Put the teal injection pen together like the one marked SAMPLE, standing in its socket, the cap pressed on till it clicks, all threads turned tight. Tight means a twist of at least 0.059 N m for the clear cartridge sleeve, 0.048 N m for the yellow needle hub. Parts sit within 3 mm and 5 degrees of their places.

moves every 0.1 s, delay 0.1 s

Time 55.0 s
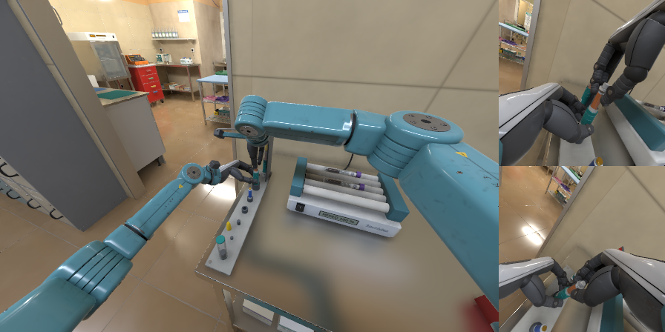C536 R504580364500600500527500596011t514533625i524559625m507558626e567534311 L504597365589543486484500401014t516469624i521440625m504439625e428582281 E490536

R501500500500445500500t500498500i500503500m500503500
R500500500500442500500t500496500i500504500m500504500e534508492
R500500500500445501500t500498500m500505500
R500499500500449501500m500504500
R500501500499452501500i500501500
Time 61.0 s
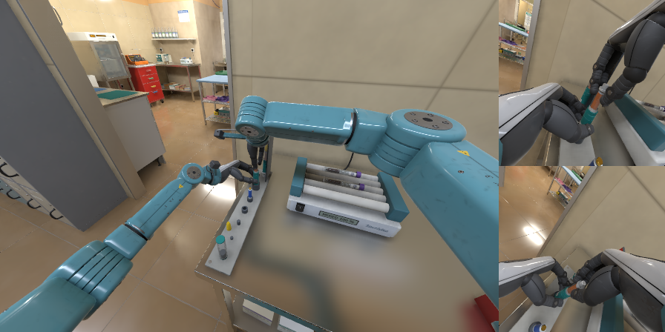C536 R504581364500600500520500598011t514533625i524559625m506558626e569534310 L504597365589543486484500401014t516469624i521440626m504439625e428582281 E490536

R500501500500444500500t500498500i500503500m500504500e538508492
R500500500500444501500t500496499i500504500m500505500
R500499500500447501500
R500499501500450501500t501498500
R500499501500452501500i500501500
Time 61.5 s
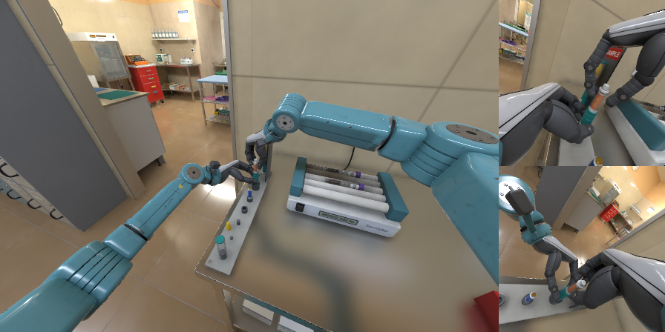C536 R504581364501600500431501572020t514529624i524564625m506564625e581540308 L504597365589543486484500401014t516469624i521440625m504439625e428582281 E490536

R500500500500452501500
R500500500500453501500t500505500i500496500m501495500
R499500500500454500500t500506500
R499500500500458500500i500496500m500495500
R499500500500475500500t500505500i500496500m500494500
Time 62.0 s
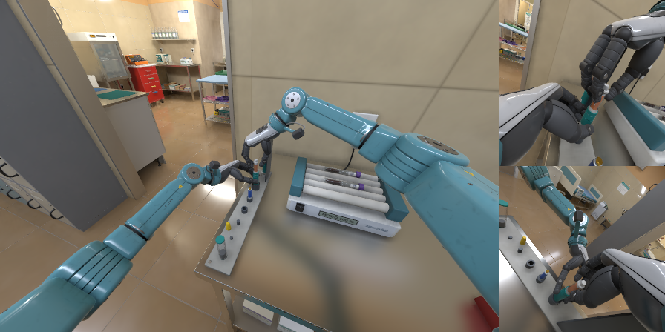C536 R504581364500600500400500497013t515533624i524561625m507560626e565544311 L504597365589543486484500401014t516469624i521440625m504439625e428582281 E490536

R500500500501497499500t499500500i500496500m500497500
R502500500501522499500i500495500m500500499e530500498
R502501500500540499500t500504499i499500500m500498499
R501500500500547500500t501509497i499499499m500496498
R499500500501548501500t502510497
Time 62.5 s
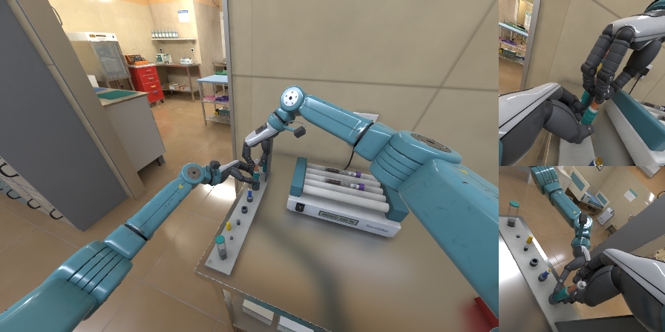C536 R505581364501600500402501521010t514533625i524558626m507559626e576543309 L504597365589543486484500401014t516469624i521440625m504439625e428582281 E490536

R499500500501548501500t502508498i499498499m499495498e520484494
R500500499500548501500i499497499e509487497
R500500499500548501500
R500500500500551500500
R499499501500555500500
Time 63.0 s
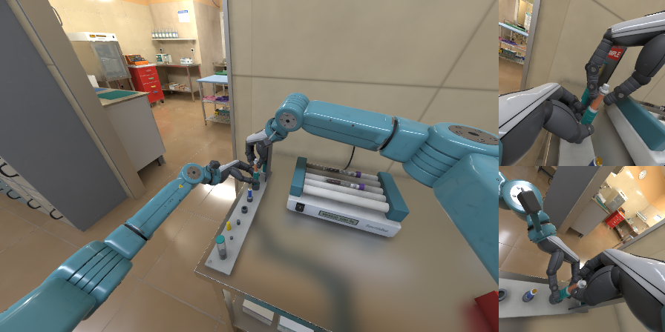C536 R504581364500600500453500588008t515535624i524559625m506558625e579536308 L504597364589543486484500401014t516469624i521440625m504439625e428582281 E490536

R499500501500557500500
R500500500501556500500t500506498m500497499
R500499500501536500500t500503500i500499500m500499500e468494504
R500499500500509499500t500499500i500501500m500501500
R501500500500480499500i500502500m500501500
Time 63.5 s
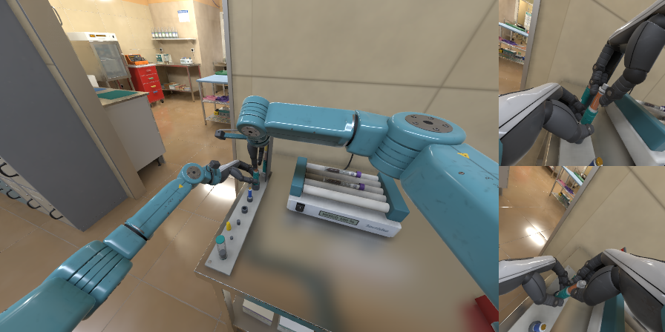C536 R504581364500600500531500595009t515534625i524559625m506558626e565534311 L504597365589543486484500401014t516469624i521440626m504439625e428582281 E490536

R501501500499457500500t500499500i500502500m500502500
R501501500499446500500t500498500i500503500m500503500e542507492
R500500500500443501500t500496500i500505500m500505500
R500499500500445501500t500495499i500503500m500505500
R500499500500449501500t500497499i500502500
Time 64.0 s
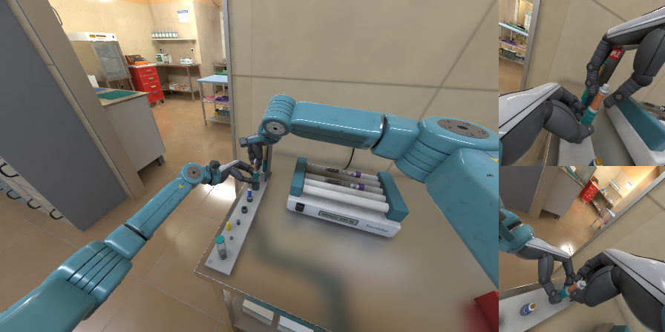C536 R504581364501600500453501588017t515530625i524563625m506562626e581538308 L504597365589543486484500401014t516469624i521440625m504439625e428582281 E490536

R500499500500451501500
R499500500500452501500
R499500500500452501500t500503500i500498500m501497499
R500500500500453500500t500504500i500495500m501494499 Lt500488496m500504498
R500500501500455500500m500495500
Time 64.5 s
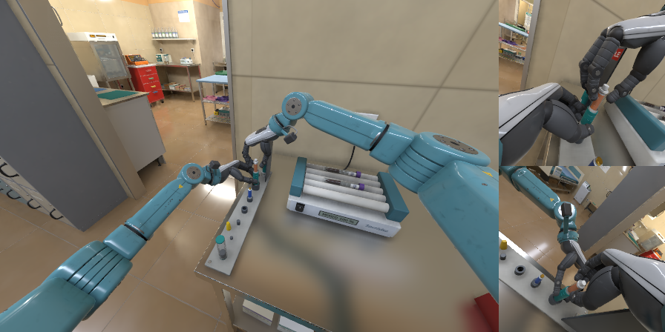C536 R504581364500600500402500520019t515529624i524564625m506563625e573544310 L504597365589543486484500401014t516469624i521440625m504439625e428582281 E490536

R499500500500466500500t500504500i500495500m500495500
R499500500500486500500i500495500m500496500
R501500500500510499500t500503500i500495500m500495500e514497499
R502501501500531499500t499500500i500499500m500499500
R501501500501544499500t500504499i499498499m500499499
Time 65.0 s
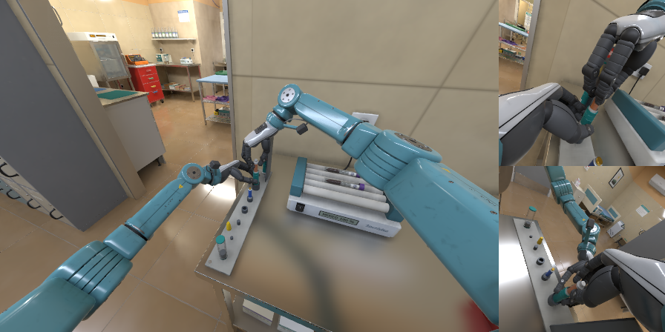C536 R504580364500600499400500495010t515532624i524557626m507557626e570543311 L504597364589543486484500401014t515469624i521440625m504439625e428582281 E490536

R500500499501549500500t501507498m500498498
R500500499501549501500t502508498i499496499m500496498
R500500500500548501500
R500500500500547501500t502506499e502491499
R499500500500549500500
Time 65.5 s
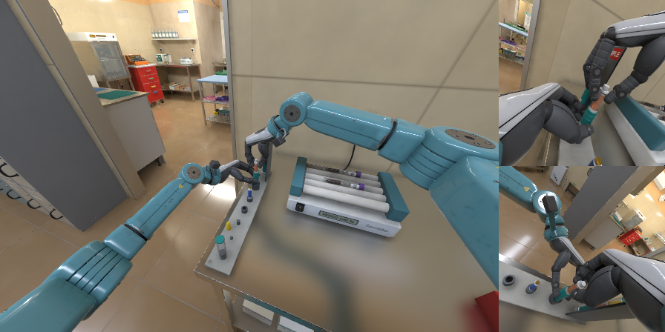C536 R505581364501600499431501573009t515534624i524558626m507557625e581538307 L504597364589543486484500401014t515469624i521440625m504439625e428582281 E490536

R499500500501553500500
R499500500501556500500
R500500500501558500500
R500500500500548500500t501504499i500498499m500498500e461491505
R500500500500523500500t500501500i500499500m500499500
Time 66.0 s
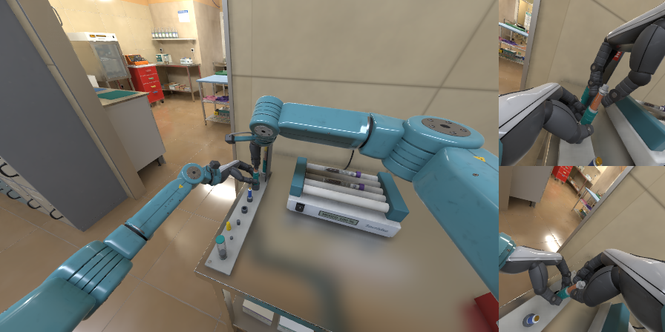C536 R504581364500600500521500598009t515533624i524557626m507557625e566535311 L504597364589543486484500401014t515469624i521440625m504439625e428582281 E490536

R500500500500494499500t500499500i500501500m500501500
R501501500500467499500t500499500i500502500m500502499
R500500500499450500500t500498500i500503500m500503500e540504493
R500500499499443501500t500497500i500503500m500503500
R500499500500444501500t500495500i499506500m500506500
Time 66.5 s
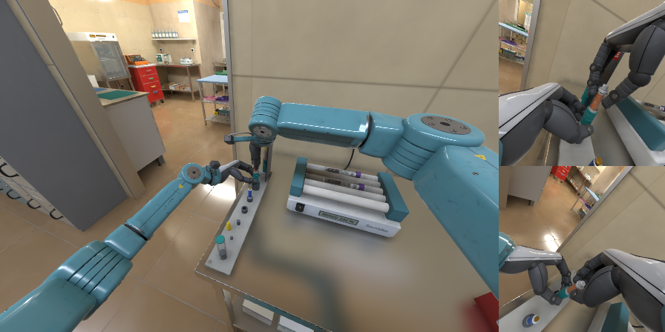C536 R504581364501600499482501598013t515531625i524560626m507559625e577536309 L504597365589543486484500401014t515469624i521440625m504439625e428582281 E490536

R500500500500447501500t500498500
R500499501500450501500
R500499501500452501500i500501500
R499500501500452501500
R499500500500453501500t500507500i501493500m499496501
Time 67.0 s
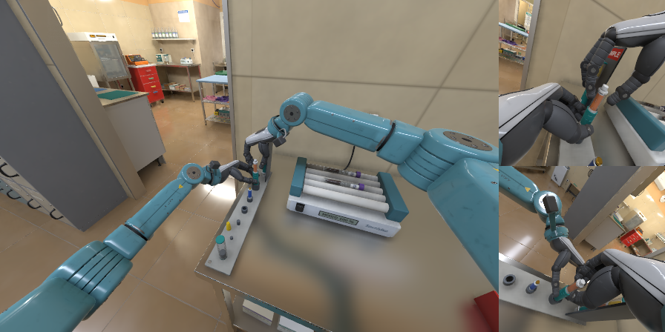C536 R505581364501600500411501545021t515528625i523565626m507564625e578543309 L504597365589543486484500401014t515469624i521440625m504439625e428582281 E490536

R500500500500454500500
R500500500500457500500i500493499m500495500
R499500500500472500500t500506499i500492499m500494499 Lt502488497m500504499
R499500500501489500500t500501499i499498499m500494499
R501500500501498499500t500502499m500499499
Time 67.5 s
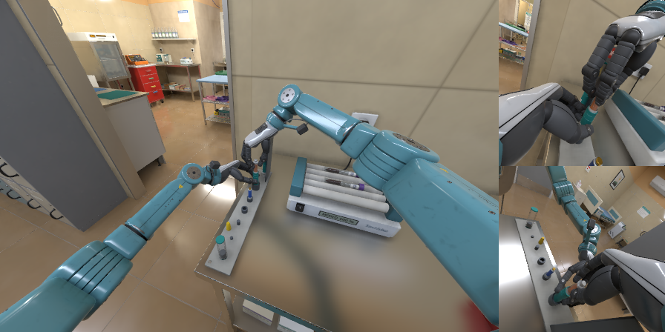C536 R504581364499600499402499480009t515534625i525558626m506559625e561543312 L504597365589543486484500401014t515469624i521440625m504439625e428582281 E490536

Rt500507498i499498499m500499499
Rt501510498i499496499
R500500500500502500500t501513496i499494498m500496498
R500500500500506500500t502517494i498490497m499492497
R500500501500515500500t502519493i498489496m499491496e522500498
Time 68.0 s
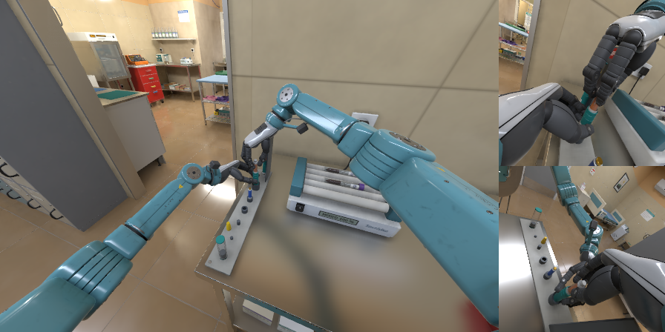C536 R504581364500600500402500481008t515536624i524558626m507559625e562543312 L504597365589543486484500401014t515470624i521440625m504439625e428582281 E490536

R500500501500531500500
R501500500500543500500
R501500499500547500500
R500500500501547501500e528486492
R499500500501548501500
